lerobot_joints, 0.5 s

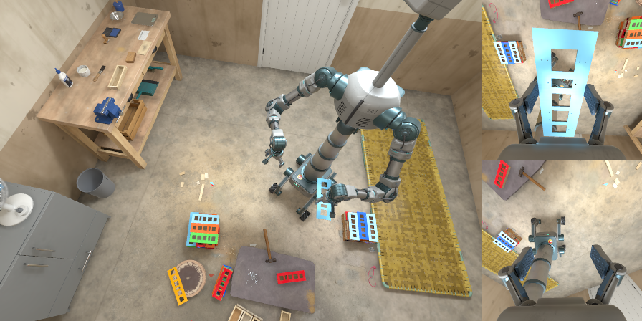R joints 30 31 -38 111 45 -112 47, 420 -188 1010, 1 1 -100, 0 -100 -1, 96. L joints 27 27 -33 111 40 -115 78, 420 190 1008, 0 0 -100, 58 -82 0, 79. Torso joints 552. Base. Camera 1004 97 2316, -31 -30 -90, -70 71 0
{"right_j1.pos": 30.1, "right_j2.pos": 31.1, "right_j3.pos": -37.9, "right_j4.pos": 111.3, "right_j5.pos": 45.2, "right_j6.pos": -111.7, "right_j7.pos": 46.8, "right_grip.pos": 100, "left_j1.pos": 26.7, "left_j2.pos": 27.5, "left_j3.pos": -32.6, "left_j4.pos": 110.9, "left_j5.pos": 40.5, "left_j6.pos": -115.1, "left_j7.pos": 77.8, "left_grip.pos": 82, "t1.pos": 551.8, "forward.pos": 0.0, "left.pos": 0.0, "turn_left.pos": 0.0}

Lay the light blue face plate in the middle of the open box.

{"right_j1.pos": 30.2, "right_j2.pos": 31.0, "right_j3.pos": -38.0, "right_j4.pos": 111.3, "right_j5.pos": 45.2, "right_j6.pos": -111.8, "right_j7.pos": 46.8, "right_grip.pos": 100, "left_j1.pos": 26.6, "left_j2.pos": 27.6, "left_j3.pos": -32.4, "left_j4.pos": 110.9, "left_j5.pos": 40.6, "left_j6.pos": -115.0, "left_j7.pos": 77.7, "left_grip.pos": 73, "t1.pos": 551.8, "forward.pos": -133.4, "left.pos": -84.4, "turn_left.pos": -10.0}
